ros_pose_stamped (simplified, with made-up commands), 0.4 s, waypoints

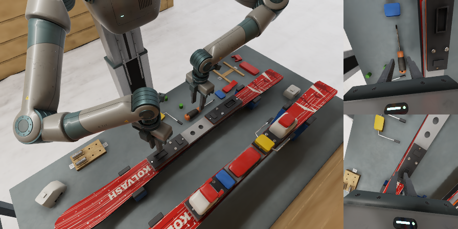R 528 -229 145, 0 0 -100, 94 35 0, 20. L 437 73 70, 0 1 -100, 100 0 0, 45. Base. Camera 833 -361 801, -48 33 -81, 62 78 -4
right_pose: {position: {x: 0.5280, y: -0.2291, z: 0.1448}, orientation: {x: -0.571, y: -0.821, z: 0.000, w: 0.000}}
right_gripper: {position: 0.0195}
left_pose: {position: {x: 0.4366, y: 0.0727, z: 0.0697}, orientation: {x: -0.708, y: -0.706, z: -0.003, w: 0.003}}
left_gripper: {position: 0.0448}
base: {forward: 0.0000, left: 0.0000, turn_left: 0.000}

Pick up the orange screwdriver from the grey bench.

right_pose: {position: {x: 0.5279, y: -0.2289, z: 0.1448}, orientation: {x: -0.571, y: -0.821, z: 0.000, w: 0.000}}
left_pose: {position: {x: 0.4369, y: 0.0720, z: 0.0649}, orientation: {x: -0.708, y: -0.706, z: -0.002, w: 0.000}}
